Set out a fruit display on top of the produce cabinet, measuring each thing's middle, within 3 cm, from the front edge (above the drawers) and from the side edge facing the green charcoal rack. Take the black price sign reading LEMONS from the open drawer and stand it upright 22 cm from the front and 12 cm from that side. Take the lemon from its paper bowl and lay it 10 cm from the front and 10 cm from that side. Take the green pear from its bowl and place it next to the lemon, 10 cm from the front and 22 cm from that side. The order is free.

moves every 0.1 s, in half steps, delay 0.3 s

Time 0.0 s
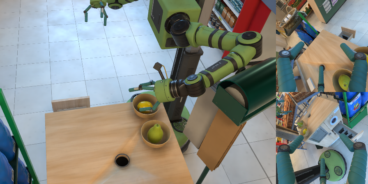C548 R469699549504555417401511502102e486720639 L518695427415549518524507597102e620651459

hold
R501494496496500499500
R503482492491500497500
R505466485482500492500
R509450480474500489500
R511440474468500487500
R511436474465500486500
R511440474467500487500
R510446478470500488500
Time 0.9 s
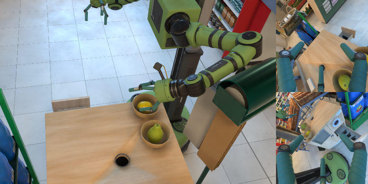C548 R470693547506547412401516501102e486721637 L518695427415549518524507597102e620651459

R506456481475500492500
R504466487481500494500
R503478491487500496500
hold
hold
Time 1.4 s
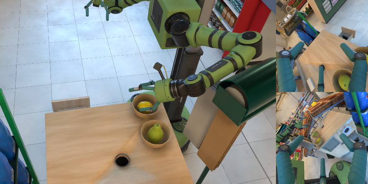C548 R472683542509527404403524497102e487724632 L518695427415549518524507597102e620651459

hold
L497500501500500500496
L486502504497496497500
L470502509496492494492
L451504513492486491500
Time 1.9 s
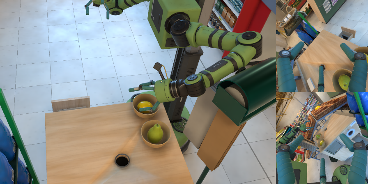C548 R472680541510523403403525496102e487725631 L518695427415549518524507597102e620651459

L437504517489482490495
L435504518489482490500
L441504518489482490500
L453502514492486493500
L465502509493488496500
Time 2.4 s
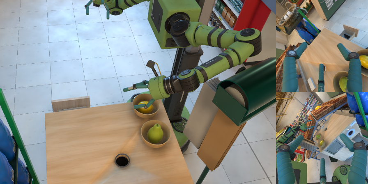C548 R472681541510523403403525496102e487725631 L510696429416554509518511598087e615644458

L479500506
L491500503498496499497
hold
hold
hold
